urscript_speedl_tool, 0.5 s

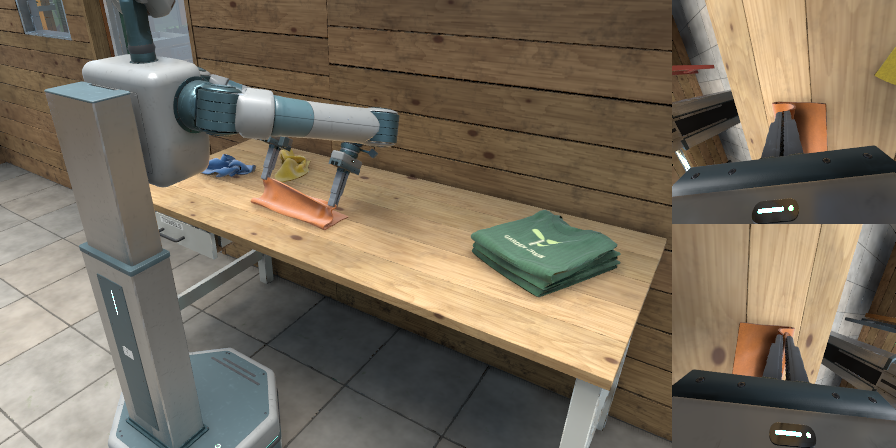R -32 774 1599, -33 84 -43, -50 -54 -67, 6. L -283 763 1818, -32 84 -44, 49 55 68, 3. Base. Camera 1648, -1 47 88, 100 3 0

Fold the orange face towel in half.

speedl(in_tool([0.002, -0.055, 0.038, -0.19, 0.00, 0.01]), a=5) # right
rq_move(240) # right
speedl(in_tool([-0.001, 0.071, 0.050, 0.20, 0.00, -0.01]), a=5) # left
rq_move(253) # left
set_base([0.000, 0.000, 0.000])
